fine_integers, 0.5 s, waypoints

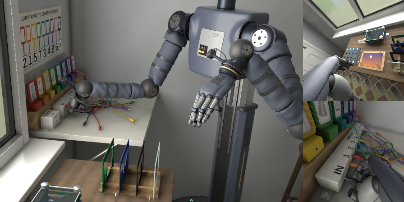R 498 -500 17, 32 -34 -88, -72 -70 0, 0, tips 17 38 106, 19 59 108, 6 44 63, -11 43 57, -22 42 51. L 422 292 260, 0 0 -100, -100 0 0, 96, tips 15 12 123, 21 -106 124, 4 -106 125, -13 -107 122, -28 -104 102. Base. Camera 1150 934 646, -59 -74 -34, -79 61 5
49812,-50000,1688,26484,-11220,6554,0,1744,3761,10570,1945,5884,10810,615,4445,6348,-1053,4276,5659,-2171,4176,5133,42217,29219,26039,22212,-22209,20,9600,1511,1203,12308,2107,-10568,12423,401,-10621,12530,-1250,-10690,12154,-2811,-10438,10221,0,0,0

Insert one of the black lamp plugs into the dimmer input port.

50505,-50558,1632,26073,-11966,6443,0,2026,5392,9578,2133,4255,9771,615,4545,6248,-1070,4292,5638,-2111,4195,5105,42287,29171,26017,22212,-22210,5,9600,1512,1203,12308,2107,-10568,12423,401,-10621,12530,-1250,-10690,12154,-2811,-10438,10221,-1,0,-1
